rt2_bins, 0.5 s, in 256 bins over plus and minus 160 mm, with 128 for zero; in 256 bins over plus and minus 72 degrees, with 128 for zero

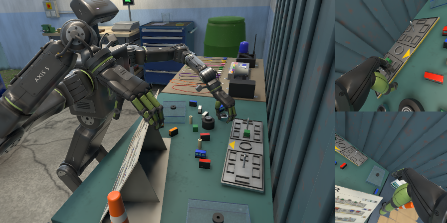R 380 -381 377, 0 0 -100, 100 0 0, 96, tips 15 -12 123, 21 106 124, 4 106 125, -13 107 122, -28 104 102. L 552 168 83, 2 -1 -100, -92 39 -2, 31, tips 15 -24 125, 24 -70 126, 6 -70 126, -10 -40 66, -21 -39 60. Base. Camera 617 -826 660, -29 83 -48, 95 31 -5

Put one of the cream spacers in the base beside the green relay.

0 128 128 128 128 128 128 0 128 128 128 128 128 128 128 128 128 128 128 128 128 128 128 38 154 135 128 129 85 171 128 128 128 128 128 128 128 128 128 128 128 128 128 128 128 128 128 128
